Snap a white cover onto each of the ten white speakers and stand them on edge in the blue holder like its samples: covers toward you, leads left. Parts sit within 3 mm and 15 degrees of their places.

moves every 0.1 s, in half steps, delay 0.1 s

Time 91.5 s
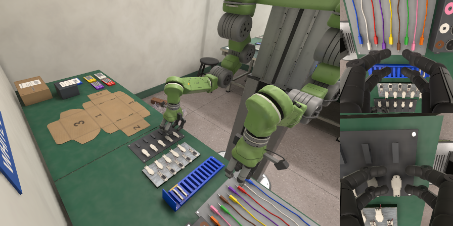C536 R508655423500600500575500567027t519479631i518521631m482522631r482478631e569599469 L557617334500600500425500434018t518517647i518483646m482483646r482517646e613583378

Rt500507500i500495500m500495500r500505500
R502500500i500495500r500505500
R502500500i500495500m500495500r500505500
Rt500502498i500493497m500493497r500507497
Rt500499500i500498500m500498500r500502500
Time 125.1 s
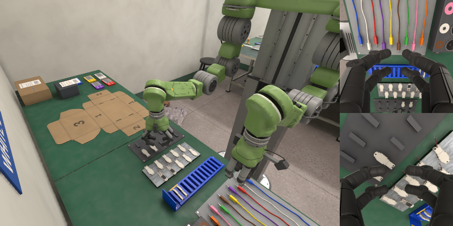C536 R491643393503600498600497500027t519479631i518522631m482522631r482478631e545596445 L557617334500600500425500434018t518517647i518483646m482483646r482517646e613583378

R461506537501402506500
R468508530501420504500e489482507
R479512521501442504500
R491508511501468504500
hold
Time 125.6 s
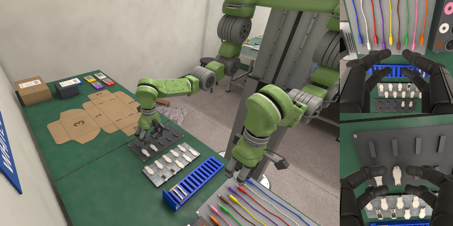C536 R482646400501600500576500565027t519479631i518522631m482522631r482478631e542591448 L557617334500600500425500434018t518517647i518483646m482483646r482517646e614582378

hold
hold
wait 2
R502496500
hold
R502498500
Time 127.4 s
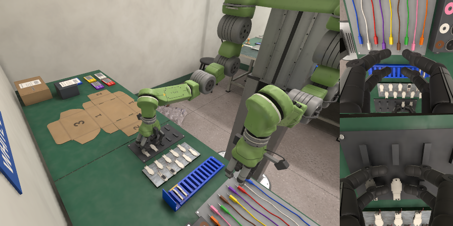C536 R482656401500600500575500567021t519482631i518519631m482519631r482481631e543596448 L557617334500600500425500434018t518517647i518483646m482483646r482517646e614583378

Rt500503500
Rt500500499i500497499m500497499r500503499
Rt500506496i500489494m500489494r500511494
Rt500500499i500498499m500498499r500502499
Rt500504498i500494497m500491496r500508496
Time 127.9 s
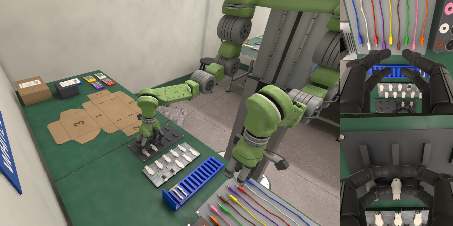C536 R482656401500600500575500567008t519487629i518511628m482515631r482485630e543596448 L557617334500600500425500434018t518517647i518483646m482483646r482517646e614583378

Rt500498502i500505503m500499500r500501500
hold
hold
R502498500r500501500
R502494500
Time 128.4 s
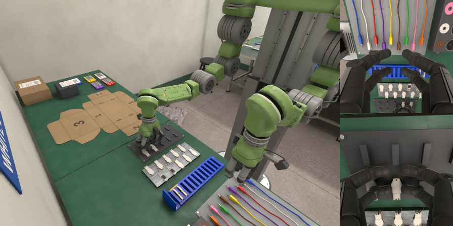C536 R482656401500600500575500567013t519485630i518514630m482515631r482485631e543596448 L557617334500600500425500434018t518517647i518483646m482483646r482517646e614583378

R502486498500502500500
R507470493500520500500
R512458485500544500500
R519458476500568500500
R524466467500584500500
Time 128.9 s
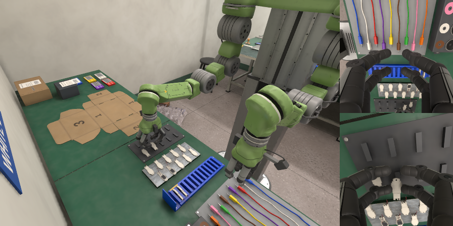C536 R483649398500600500587500549013t519485630i518514630m482515631r482485631e543594447 L557617334500600500425500434018t518517647i518483646m482483646r482517646e614583378

R527472463500592500500r500502499
R525478463500594500500
R525482465498596498500
R527482465498596498500m500499499
R526484467500594500500
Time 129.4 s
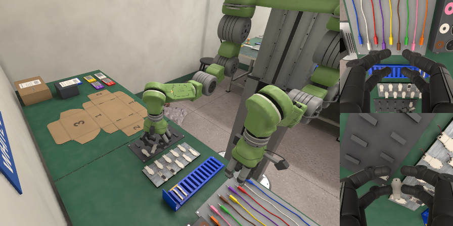C536 R490643389500600500594500467013t519485630i518514630m482515631r482485631e544595443 L557617334500600500425500434018t518517647i518483646m482483646r482517646e614583378

R527486465500594500500
R527490465500594500500
R525490465500596500500m500498499
R525490465500596500500
R527490465498594500500
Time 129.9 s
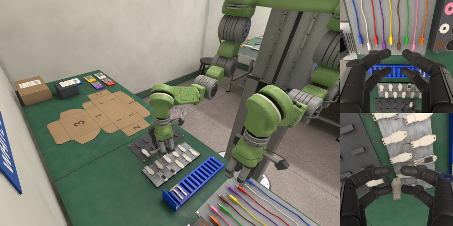C536 R497640379500600500535500407013t519485630i518514630m482515631r482485631e545597437 L557617334500600500425500434018t518517647i518483646m482483646r482517646e614583378

R527492465498594500500
R527494465500596500500r500502499e501498476
R525494465500596498500
R524496467498592500500
R519500474498576500500
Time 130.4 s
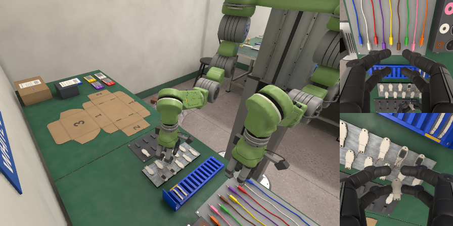C536 R503639369500600500452501413013t519485630i518514630m482515631r482485631e545598431 L557617334500600500425500434018t518517647i518483646m482483646r482517646e614583378

R516502482500554500500m500497499
R509502491500530500500
hold
hold
Rr500503499
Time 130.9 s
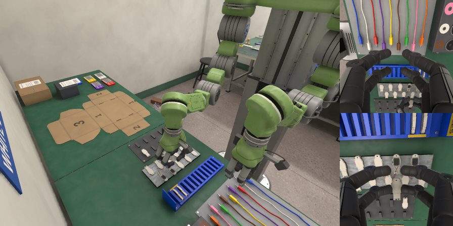C536 R506640366500600500425500434013t519485630i518514630m482515631r482485631e546599428 L557617334500600500425500434018t518517647i518483646m482483646r482517646e614583378

hold
hold
hold
R499498504
hold
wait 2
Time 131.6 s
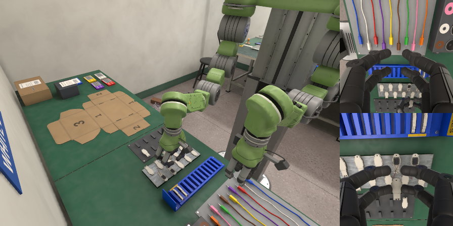C536 R506640366500600500425500434013t519485630i518514630m482515631r482485631e546599428 L557617334500600500425500434018t518517647i518483646m482483646r482517646e614583378

R509512493r500503498
R516526484500502500500m500497498
R521540481
R519546480m500496498
R514544488498502500500
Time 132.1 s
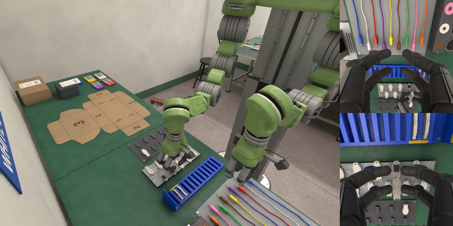C536 R509646363500600501425501434013t519485630i518514630m482515631r482485631e548602427 L557617334500600500425500434018t518517647i518483646m482483646r482517646e614583378

R507532493
R504522501r500504498
R502514502
hold
R500502502
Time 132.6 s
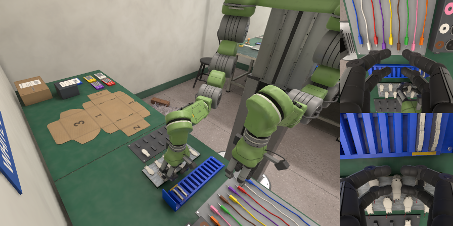C536 R510653361501600500424500435013t519485630i518514630m482515631r482485631e548603427 L557617334500600500425500434018t518517647i518483646m482483646r482517646e614583378

hold
Rt500497500i500503500m500499499r500501498
Rt500495500i500506500m500503499r500497498
Rm500504499r500496499
Rm500505500r500495500
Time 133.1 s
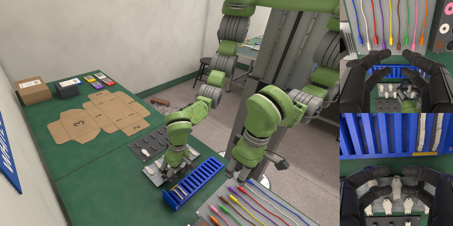C536 R510654361500600500424500435018t519483631i518517630m482515630r482485629e548604427 L557617334500600500425500434018t518517647i518483646m482483646r482517646e614583378

Rr500496501
Rr500498501
Rm500501501r500499501
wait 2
R502496502
hold
